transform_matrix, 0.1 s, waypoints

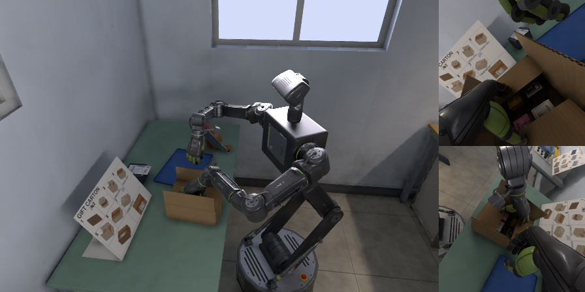R 408 -226 227, -19 -24 -95, 61 73 -31, 16, tips 15 31 124, 21 63 126, 4 62 126, -12 63 122, -27 65 109. L 493 -91 105, 1 0 -100, -82 57 -1, 96, tips 15 9 123, 21 -106 124, 4 -106 125, -12 -107 122, -28 -105 102. Base. Camera 744 988 1177, -28 -77 -57, -94 35 -1
right matrix: -0.767 0.612 -0.194 0.408 0.642 0.728 -0.241 -0.226 -0.006 -0.309 -0.951 0.227; gripper: 0.016; thumb: 0.015 0.031 0.124; index: 0.021 0.063 0.126; middle: 0.004 0.062 0.126; ring: -0.012 0.063 0.122; little: -0.027 0.065 0.109
left matrix: -0.567 -0.823 0.011 0.493 -0.823 0.567 0.002 -0.091 -0.008 -0.008 -1.000 0.105; gripper: 0.096; thumb: 0.015 0.009 0.123; index: 0.021 -0.106 0.124; middle: 0.004 -0.106 0.125; ring: -0.012 -0.107 0.122; little: -0.028 -0.105 0.102
base: 0.000 0.000 0.000

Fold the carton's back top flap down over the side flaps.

right matrix: -0.765 0.613 -0.198 0.401 0.645 0.726 -0.239 -0.226 -0.003 -0.310 -0.951 0.214; middle: 0.004 0.063 0.126; little: -0.027 0.065 0.110
left matrix: -0.568 -0.823 0.015 0.494 -0.823 0.568 -0.003 -0.090 -0.006 -0.014 -1.000 0.103; thumb: 0.015 0.008 0.124; middle: 0.004 -0.108 0.125
